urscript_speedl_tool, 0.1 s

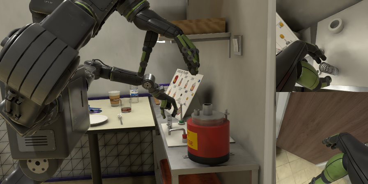R 61 76 625, 0 100 0, 100 0 -6, 96, tips 15 -12 123, 21 106 124, 4 106 125, -13 107 122, -28 104 102. L 139 417 1423, -1 100 1, -90 0 -43, 39, tips 15 -20 124, 24 -74 125, 6 -74 125, -10 -41 66, -21 -39 60. Base. Camera 501, -1 19 98, 100 6 0

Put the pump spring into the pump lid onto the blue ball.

speedl(in_tool([0.000, 0.000, 0.000, 0.00, 0.00, 0.00]), a=5) # right
rq_move(0) # right
set_thumb([0.000, 0.000, 0.000]) # right
set_index([0.000, 0.000, 0.000]) # right
set_middle([0.000, 0.000, 0.000]) # right
set_ring([0.000, 0.000, 0.000]) # right
set_little([0.000, 0.000, 0.000]) # right
speedl(in_tool([0.000, 0.000, 0.000, 0.00, 0.00, 0.00]), a=5) # left
rq_move(176) # left
set_thumb([0.000, 0.000, 0.000]) # left
set_index([0.000, 0.012, 0.000]) # left
set_middle([0.000, 0.012, 0.000]) # left
set_ring([0.000, 0.000, 0.000]) # left
set_little([0.000, 0.000, 0.000]) # left
set_base([0.000, 0.000, 0.00])
